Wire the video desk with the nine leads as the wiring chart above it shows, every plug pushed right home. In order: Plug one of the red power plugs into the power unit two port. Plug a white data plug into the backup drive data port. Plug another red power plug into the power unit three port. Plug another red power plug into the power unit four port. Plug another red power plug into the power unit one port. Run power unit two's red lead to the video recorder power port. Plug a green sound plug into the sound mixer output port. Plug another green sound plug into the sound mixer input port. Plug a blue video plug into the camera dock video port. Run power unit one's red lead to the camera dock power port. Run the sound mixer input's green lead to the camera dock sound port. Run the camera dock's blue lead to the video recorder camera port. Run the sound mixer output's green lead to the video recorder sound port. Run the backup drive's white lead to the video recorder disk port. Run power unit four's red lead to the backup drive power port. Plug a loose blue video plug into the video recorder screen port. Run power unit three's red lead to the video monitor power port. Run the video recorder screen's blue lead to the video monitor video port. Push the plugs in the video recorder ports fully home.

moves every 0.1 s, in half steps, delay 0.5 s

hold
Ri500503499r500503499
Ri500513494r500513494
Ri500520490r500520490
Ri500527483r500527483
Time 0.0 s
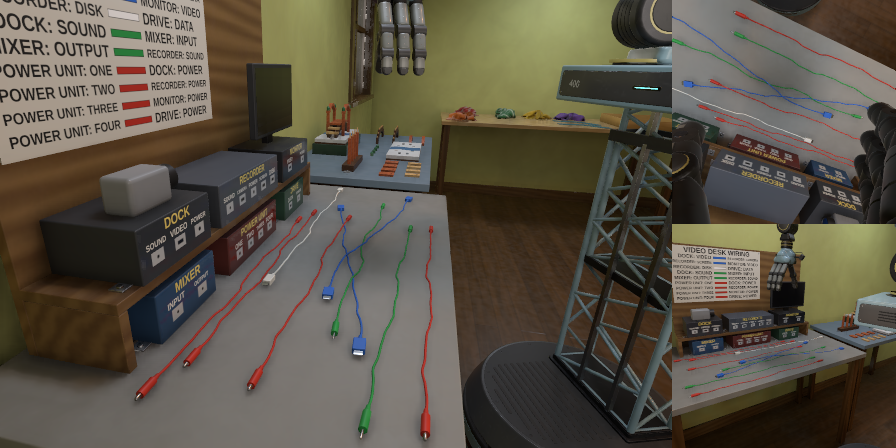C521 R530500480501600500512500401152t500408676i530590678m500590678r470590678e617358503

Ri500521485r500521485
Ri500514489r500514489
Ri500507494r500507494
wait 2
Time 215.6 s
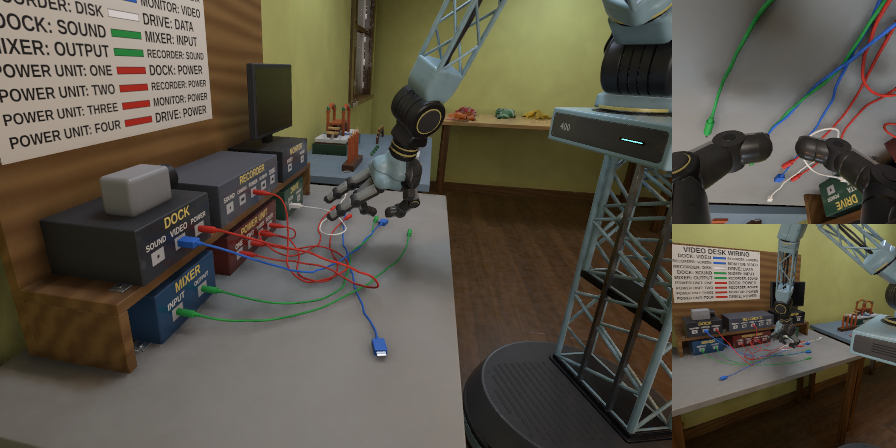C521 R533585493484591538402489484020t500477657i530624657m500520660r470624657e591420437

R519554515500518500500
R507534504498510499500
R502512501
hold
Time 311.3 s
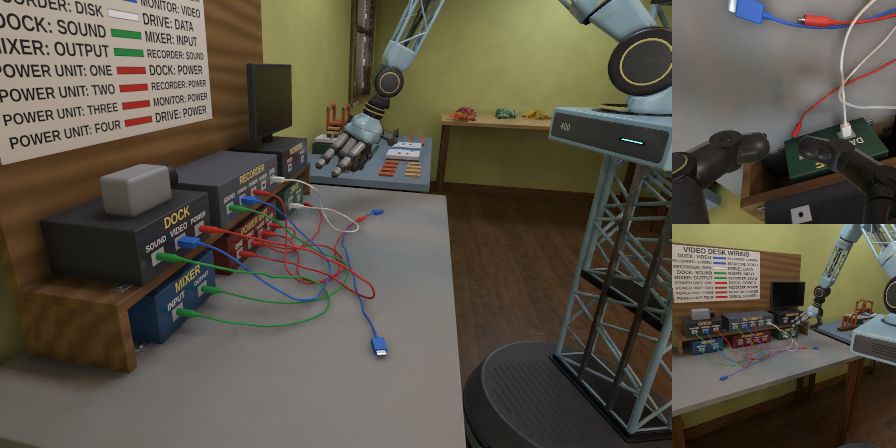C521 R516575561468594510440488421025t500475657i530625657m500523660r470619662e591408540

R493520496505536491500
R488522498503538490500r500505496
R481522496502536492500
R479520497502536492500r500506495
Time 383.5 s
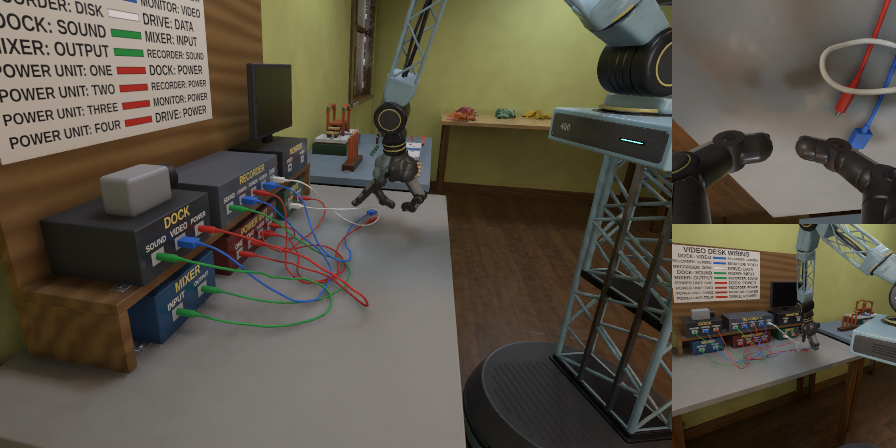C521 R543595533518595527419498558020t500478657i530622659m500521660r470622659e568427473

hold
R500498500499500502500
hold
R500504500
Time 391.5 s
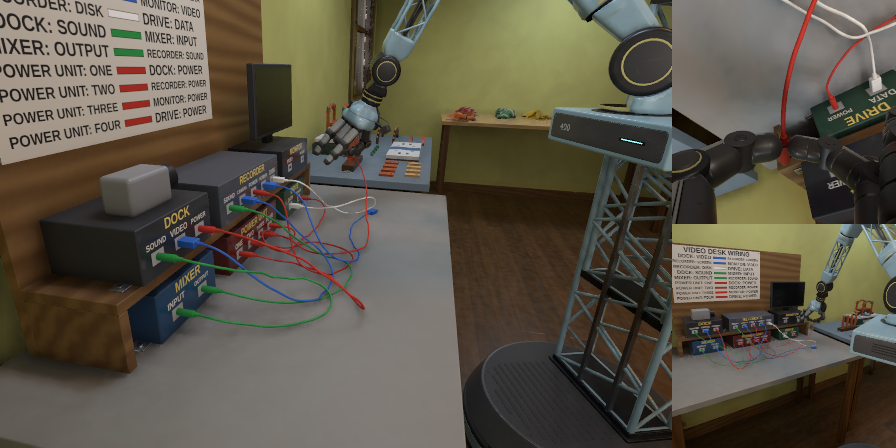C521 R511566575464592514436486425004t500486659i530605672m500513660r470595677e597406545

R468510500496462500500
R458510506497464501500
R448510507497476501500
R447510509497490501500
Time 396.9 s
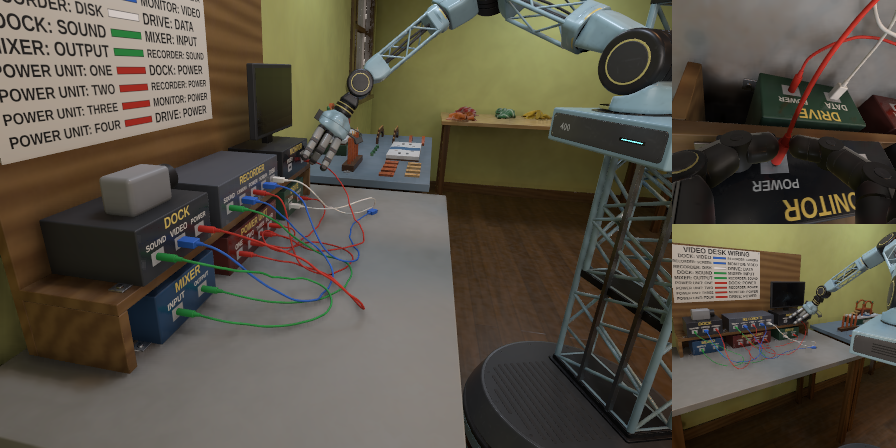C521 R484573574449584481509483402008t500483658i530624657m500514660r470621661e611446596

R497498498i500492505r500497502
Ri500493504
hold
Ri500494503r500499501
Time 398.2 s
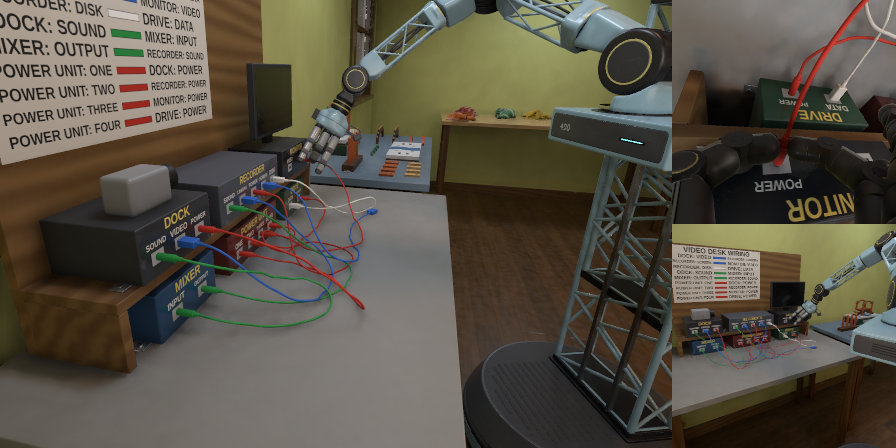C521 R484573574455588482503481402005t500484657i530598675m500512658r470606672e608444593

R478496501500500500500
hold
hold
R486498501
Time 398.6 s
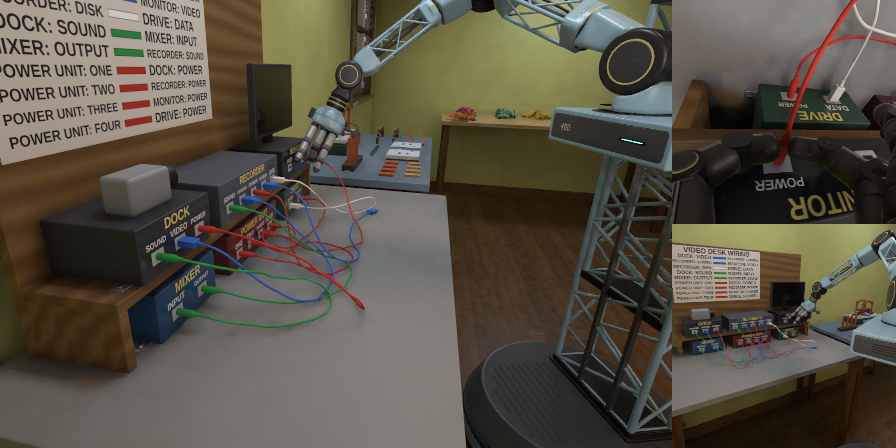C521 R484572574461590482498480402004t500485656i530595676m500512658r470603673e605444591

hold
R487498499t500513493m500478487r500504498
R493498500t500504498m500491497r500501499
R497500501t500499500m500499500r500499500
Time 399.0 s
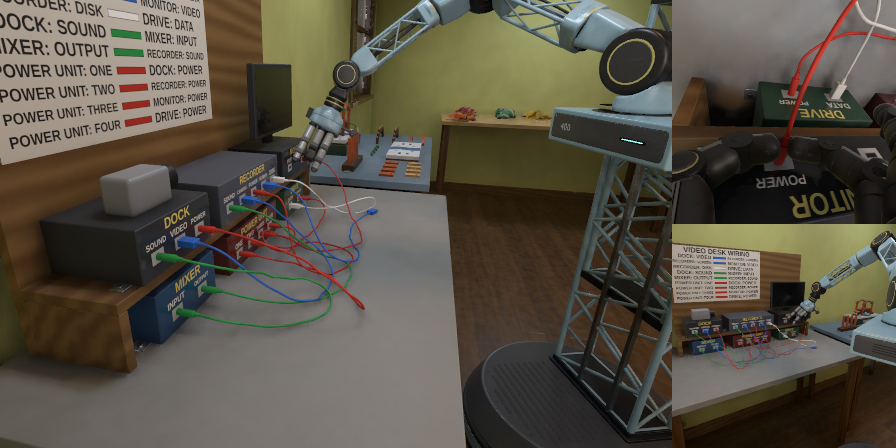C521 R482572574461591482497480402004t500485656i530595676m500513658r470603674e604445591

Rm500499500r500499501
R497502501m500500499r500496502
R498502499t500499499m500500499
Rt500497500i500504498m500502499r500503498
Rt500494500i500512494m500505500r500512493
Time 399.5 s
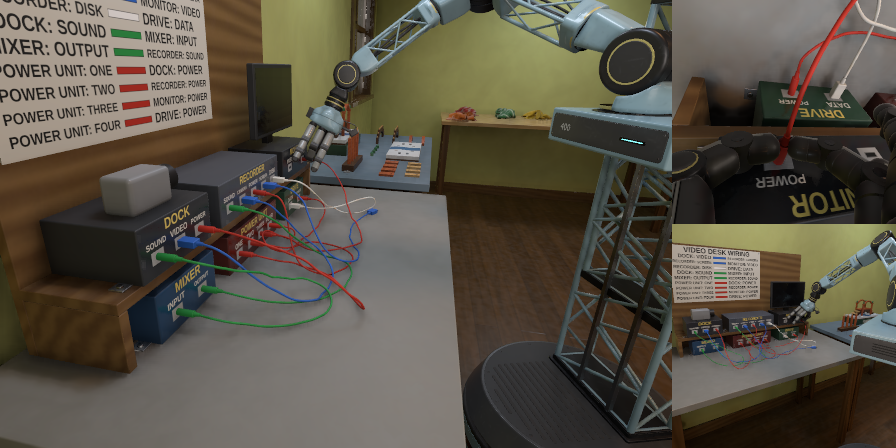C521 R483572574461590482497480402007t500484657i530595676m500514659r470603673e605444591

Rt500494501i500520489m500506501r500517488
Rt500497501i500519488m500504501r500514490
Ri500515489r500511491
R503498499i500510492r500508493
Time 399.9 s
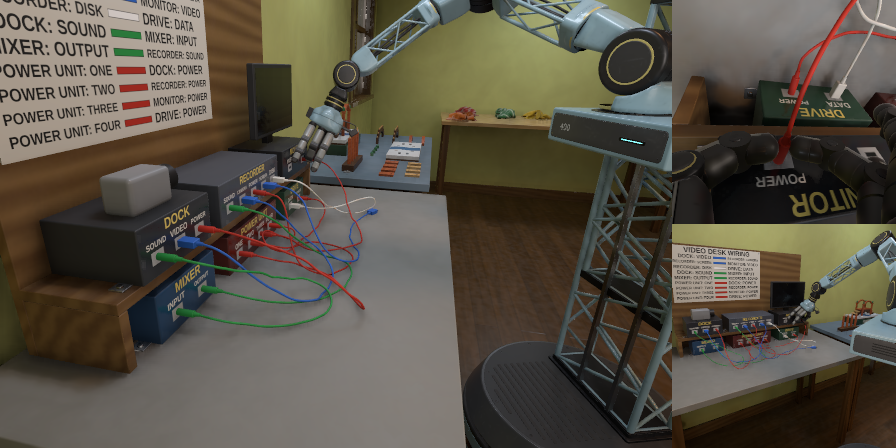C521 R482572574461590482497480402009t500482656i530595676m500515659r470600675e605444591

R510484499i500507494r500506495
R518468497500502500500t500499500m500502500
R533450491502510497500t500498500
R542444487501520494500i500501499
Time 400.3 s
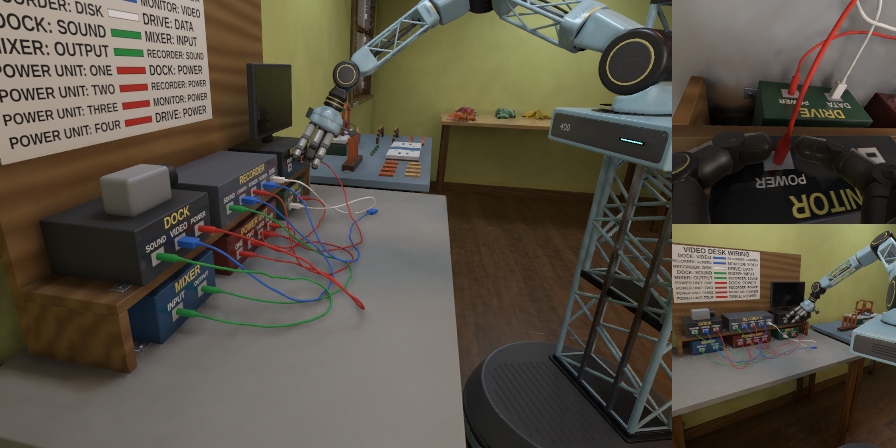C521 R482572574461590482497480402020t500477657i530615665m500520660r470617663e604444591

R542456483502530492500
R538476485503534490500
R532490484504536489500
R532496484502536488500
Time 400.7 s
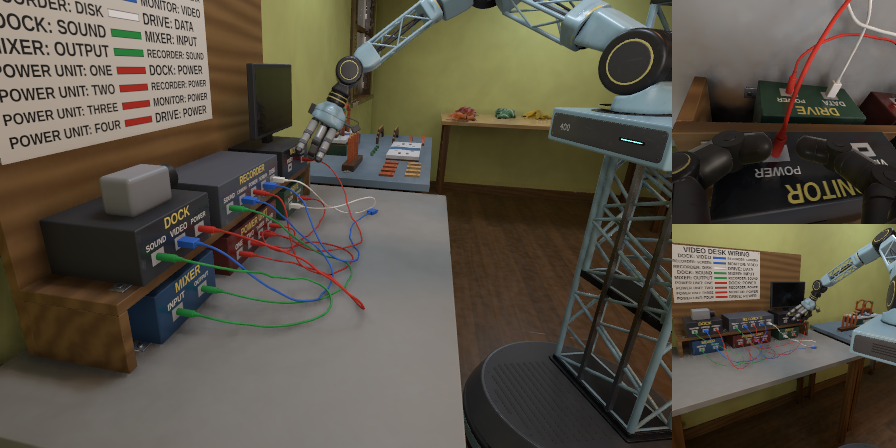C521 R486566573461591484494480402022t500477657i530624657m500522660r470625657e608437589

R532502484502536488500
R535506483501538487500
R542508478501538487500
R552506474500536488500
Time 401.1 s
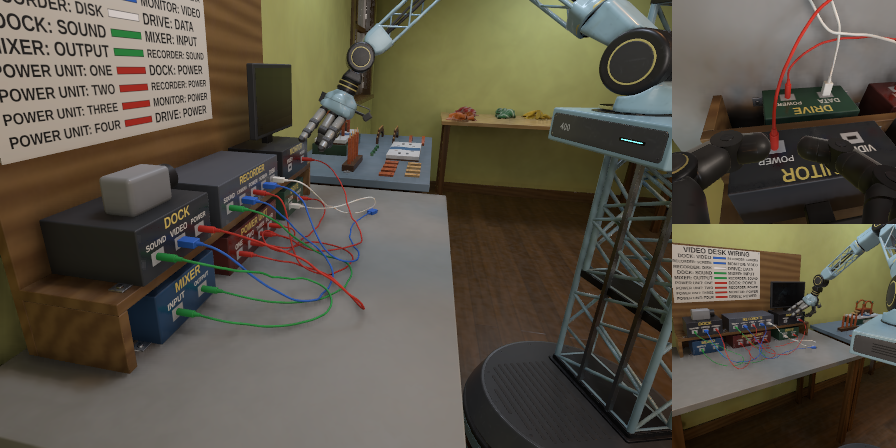C521 R494560570464593495470483406023t500476657i530624657m500522660r470625657e606420574

R562504471500536488500
R566502469498536487500
R557498473498536487500
R541496480498536487500
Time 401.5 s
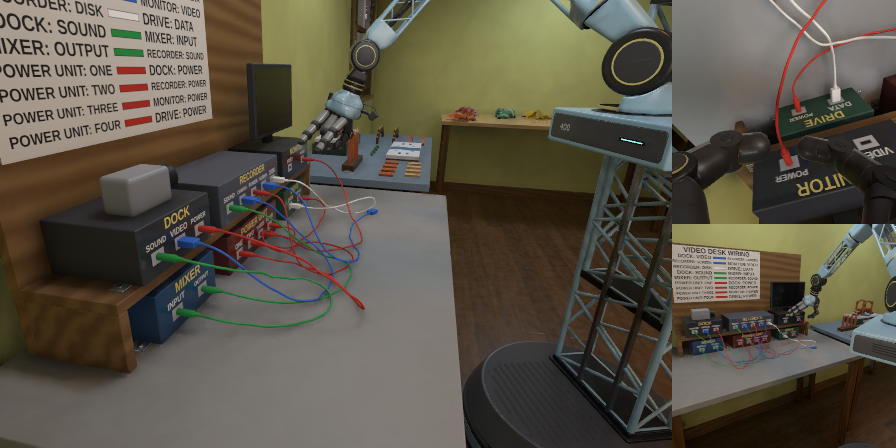C521 R502561567472596504444487418023t500475657i530624657m500522660r470625657e601411558

R531496486495536488500
R529498486495538488500
R528502488494538490500
R526506487494536490500
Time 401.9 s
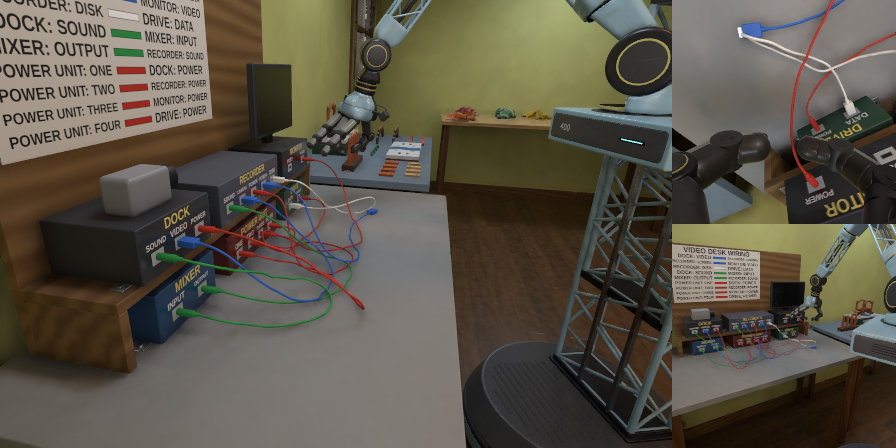C521 R515561561481598509423491436023t500475657i530624657m500522660r470625657e600403545

R532512488492536491500
R538520490493534492500
R543532490494526494500
R539536488496516495500e493510508
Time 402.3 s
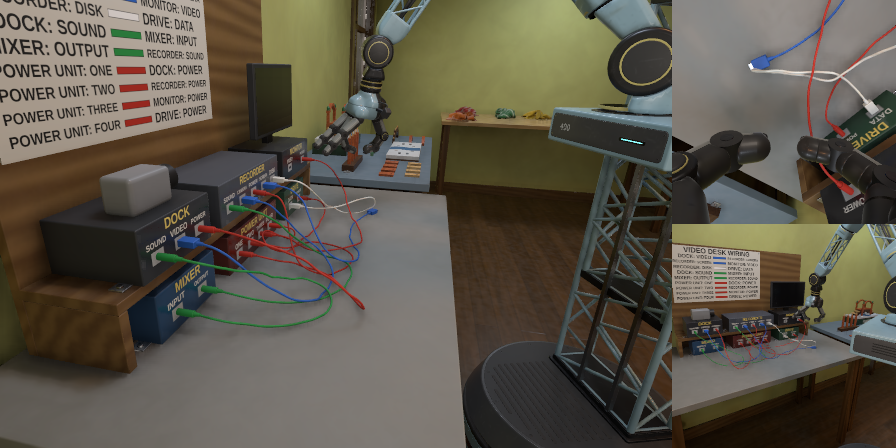C521 R521561559490599510410495457023t500475657i530624657m500522660r470625657e599402540

R526524494e497506510
R510508499500502500500
hold
hold
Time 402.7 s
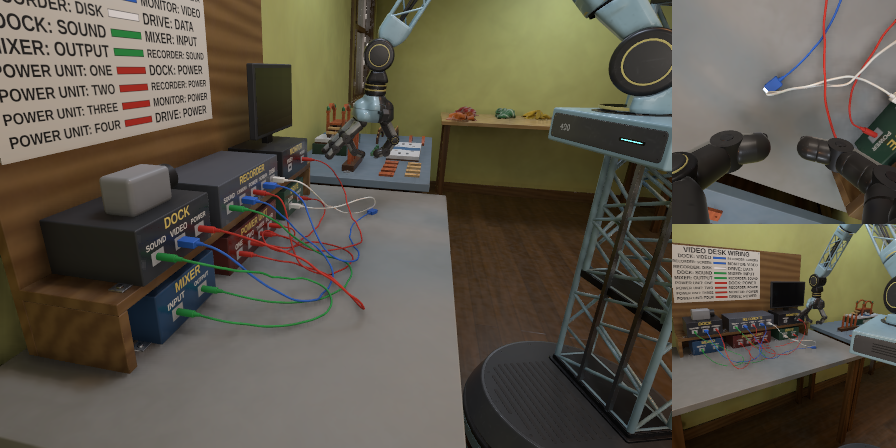C521 R530565556498600506401499483023t500475657i530624657m500522660r470625657e597402538

hold
hold
R526506487504508498500
R555512476510516494500
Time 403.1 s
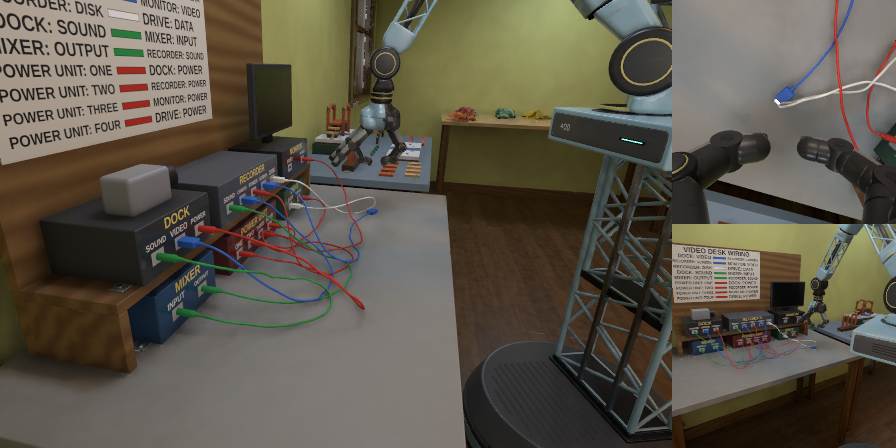C521 R533568555499600505401500487023t500475657i530624657m500522660r470625657e597403538

R580516461514524492500e492484438
R592520456516528488500e494486446
R600522458517528487500e488492445
R596524456517528487500e479498433
R580536461514532487500
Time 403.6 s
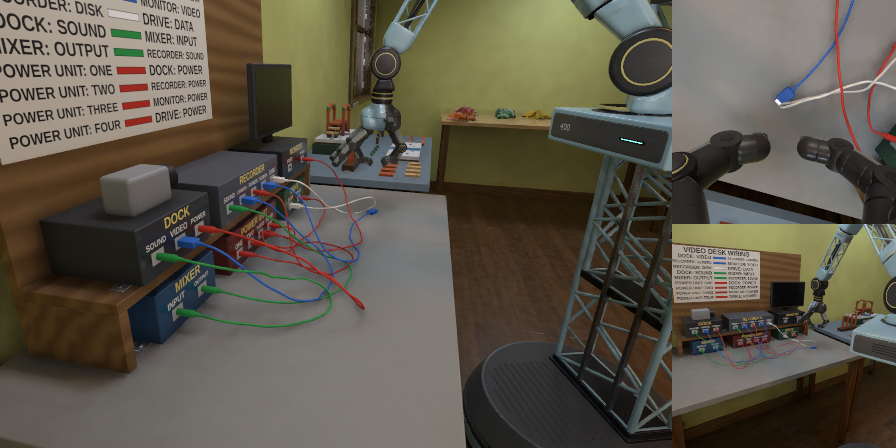C521 R535569554500600506401501489023t500475657i530624657m500522660r470625657e597402537

R561554470510534487500
R526570487505532491500
R495576501503528495500
R474562513501518498500
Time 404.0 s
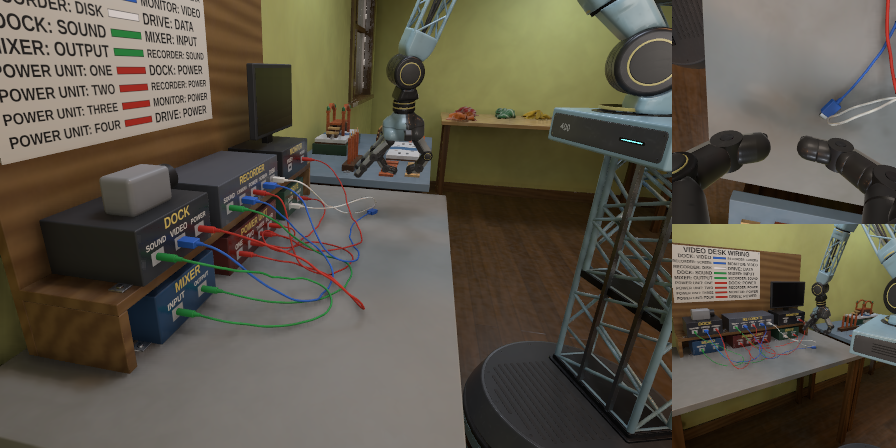C521 R556573545510598517401508511023t500475657i530624657m500522660r470625657e594399521

R465546521
R462534522499498502500
R466532520500494500500
R478532515
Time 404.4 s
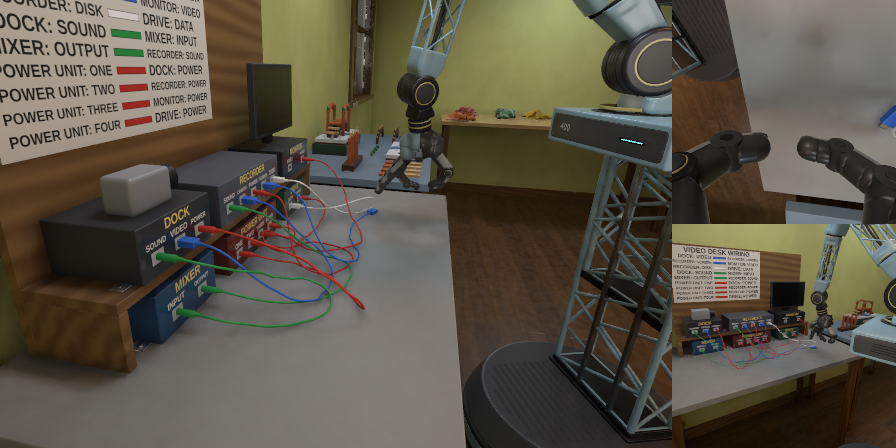C521 R566585540521596519407513535023t500475657i530624657m500522660r470625657e581410516

R492530507
R517520498501504503500
R536506493501506503500
R551500488500508500500
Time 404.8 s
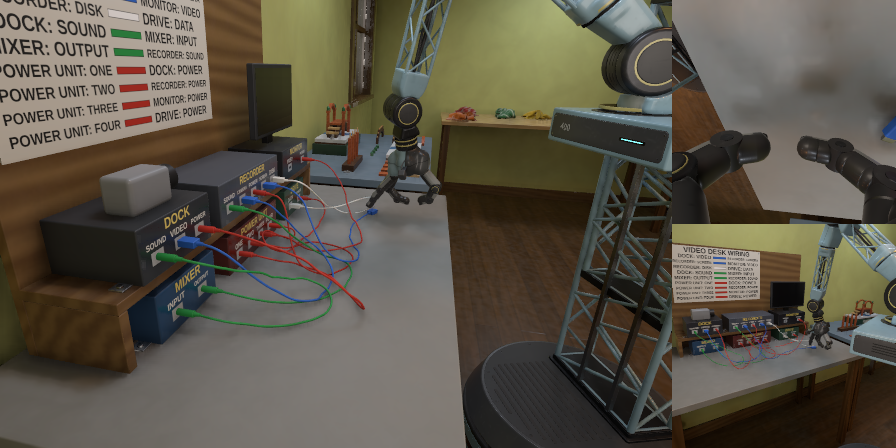C521 R560594544523596518409514539023t500475657i530624657m500522660r470625657e575417519

R552500486500510500500
R552502481500516500500
R556500474498522499500i500499502
R557500468498528499500
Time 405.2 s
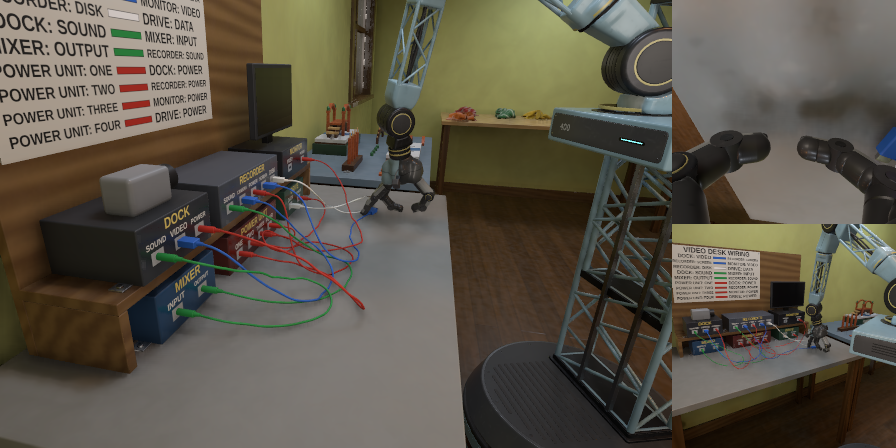C521 R559600545523596519409514540023t500475657i530625656m500522660r470625657e571422519

R557500465499532497500
R558500464499534497500i500498502
R558498464501534498500
R547486469504528500500
